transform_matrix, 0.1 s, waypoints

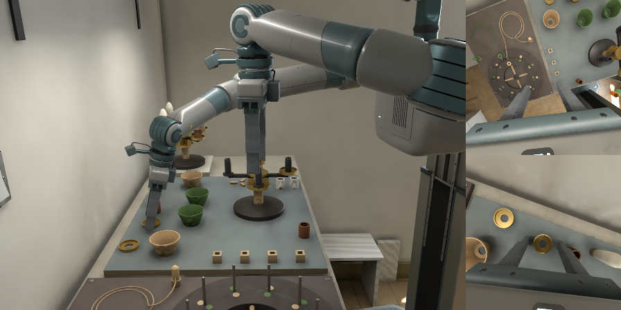R 836 -11 37, 26 0 -97, 0 -100 0, 76. L 595 300 294, 0 0 -100, -36 -93 0, 70. Base. Camera 760 1056 564, -15 -94 -31, -99 16 -3
right matrix: 0.966 0.001 0.257 0.836 0.001 -1.000 0.001 -0.011 0.257 -0.001 -0.966 0.037; gripper: 0.076
left matrix: 0.933 -0.360 0.000 0.595 -0.360 -0.933 -0.002 0.300 0.001 0.002 -1.000 0.294; gripper: 0.070
base: 0.000 0.000 0.000

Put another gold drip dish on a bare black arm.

right matrix: 0.968 0.001 0.249 0.836 0.002 -1.000 -0.002 -0.011 0.249 0.002 -0.968 0.033
left matrix: 0.933 -0.360 -0.002 0.595 -0.360 -0.933 -0.002 0.300 -0.001 0.002 -1.000 0.294
